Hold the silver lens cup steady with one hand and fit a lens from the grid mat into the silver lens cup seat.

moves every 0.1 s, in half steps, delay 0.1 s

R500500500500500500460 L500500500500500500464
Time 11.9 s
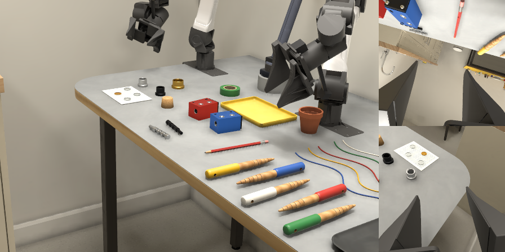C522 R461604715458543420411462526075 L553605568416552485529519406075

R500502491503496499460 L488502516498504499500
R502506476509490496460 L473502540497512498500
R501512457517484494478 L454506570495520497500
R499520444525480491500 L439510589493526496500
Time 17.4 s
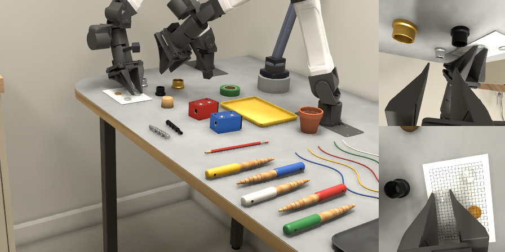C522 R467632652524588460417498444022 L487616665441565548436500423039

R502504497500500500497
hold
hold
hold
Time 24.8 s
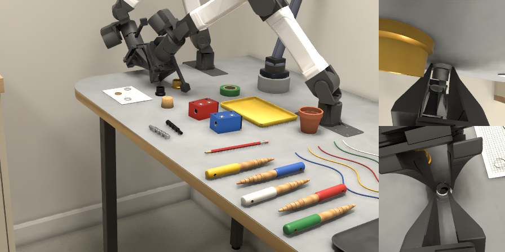C522 R476624692537568436415497448020 L479631690459562566418506443030

R502508480497504501500
R497508485
R497506489498504499500
hold
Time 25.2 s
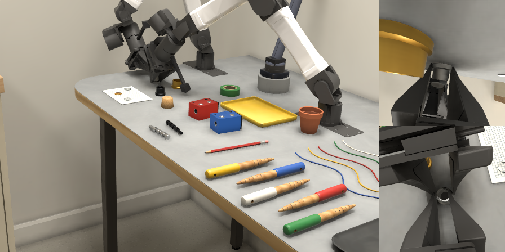C522 R478625689536568436415497448020 L479631690459562566418506443030

hold
hold
R498502495
R498504495
R498506495
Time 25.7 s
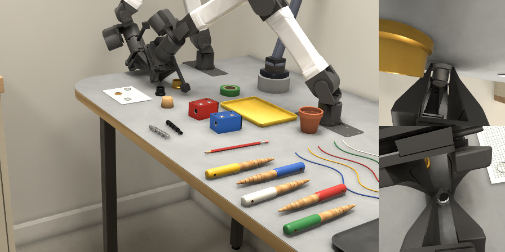C522 R478626689536568436414497449020 L479631690459562566418506443030

R497506496
R498504499498500499500
R500502504498498499500
R501504507502496501500
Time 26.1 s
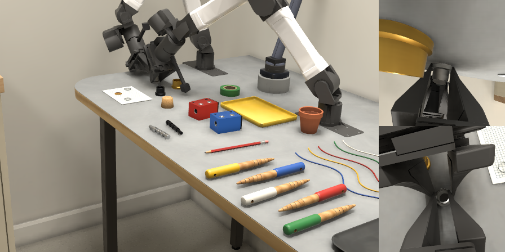C522 R478627688536567435414497449020 L479631690459562566418506443030

R501506510
R502506508503496502500
hold
R503506506
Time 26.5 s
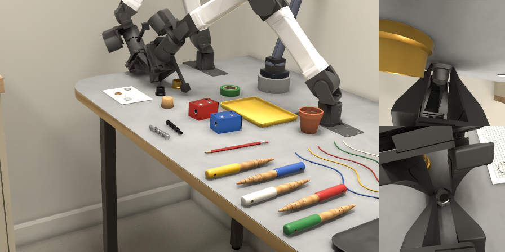C522 R477627689536567435414497449020 L479631690459562566418506443030

hold
hold
R503506506504498500500
R501506507
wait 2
R499506506
hold
R499506506503498502500
hold
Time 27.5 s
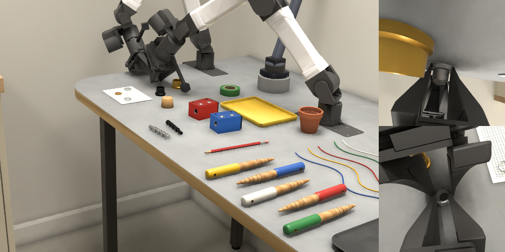C522 R477627689537567435414498449020 L479631690459562566418506443030

hold
R500506504503498502510
hold
hold
hold
